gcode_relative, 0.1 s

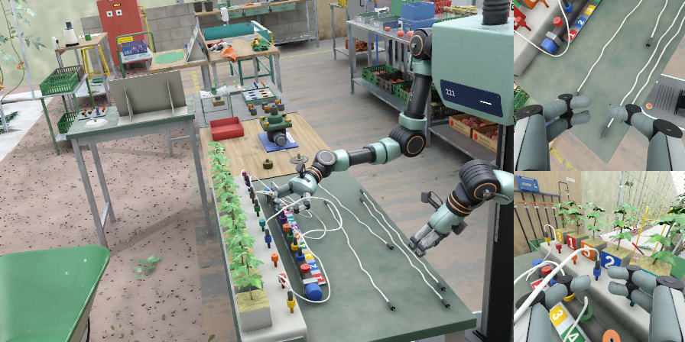R 655 -159 140, 86 46 -23, 50 -86 12, 20, tips 0 -19 129, 12 18 130, -12 18 130. L 447 214 130, 32 -39 -86, -93 -32 -20, 20, tips 0 19 129, 12 -18 131, -12 -18 130. Base. Camera 1129 1082 843, -29 -87 -40, -92 36 -12

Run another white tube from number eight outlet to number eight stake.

T1 G91 G1 X-20.0 Y-15.1 Z-1.2 A-4.7 B3.6 C3.1 S20.1
T2 G91 G1 X6.3 Y0.6 Z-4.3 A2.4 B1.1 C-1.7 S20.1
